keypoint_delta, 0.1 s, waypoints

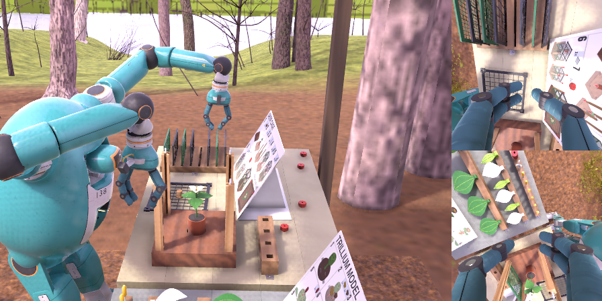R -191 630 1124, 0 100 0, -94 0 35, 40, tips 0 -29 145, 12 28 146, -12 28 147. L -23 732 1899, -8 100 -1, 100 8 -1, 14, tips 0 16 145, 12 -15 146, -12 -15 146. Base. Camera 974, 1 40 92, 100 -2 0

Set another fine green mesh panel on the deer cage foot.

R501500500495500503503500500t500500500i500499500m500500500 L502510557500501506492499506t500500500i500500500m500500500 B500500500
